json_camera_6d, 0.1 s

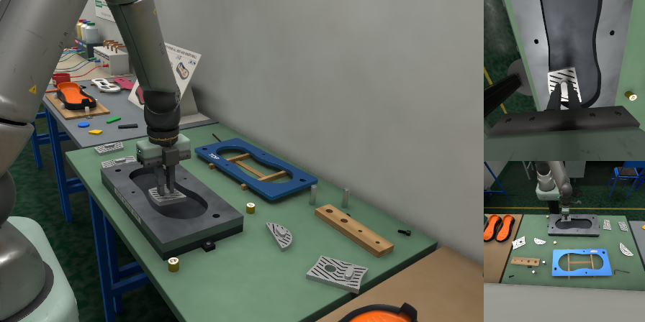R -177 64 930, -4 91 41, 82 -20 53, 12. Base. Camera 538, 4 -91 -42
{"arm": {"position": [-0.177, 0.064, 0.930], "rotation": [-0.564, -0.365, 0.741, 0.825, -0.201, 0.528], "gripper": 0.012}, "base": [0.000, 0.000, 0.000]}

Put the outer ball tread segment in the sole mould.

{"arm": {"position": [-0.179, 0.070, 0.934], "rotation": [-0.571, -0.370, 0.733, 0.819, -0.207, 0.535], "gripper": 0.000}, "base": [0.000, 0.000, 0.000]}
